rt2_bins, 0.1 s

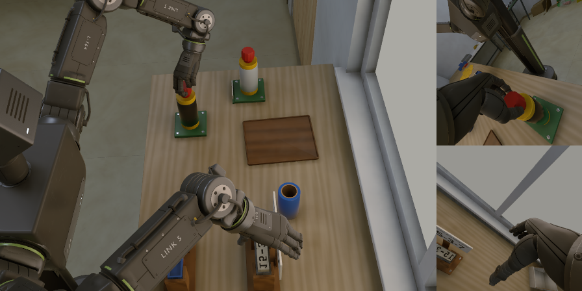R 559 -116 374, 0 0 -100, 100 0 0, 81, tips 13 -10 103, 18 89 104, 3 90 105, -11 90 102, -24 88 86. L 324 481 171, 0 0 -100, 40 91 0, 28, tips 21 -20 104, 19 -62 106, 2 -58 105, -9 -35 47, -18 -35 43. Base. Camera 552 -570 1239, -9 61 -78, 100 6 -7

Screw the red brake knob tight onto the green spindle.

0 127 129 129 128 128 128 0 128 128 128 128 128 128 128 128 128 128 128 128 128 128 128 127 129 128 128 128 128 212 128 128 128 128 128 128 128 128 128 128 128 128 128 128 128 128 128 128
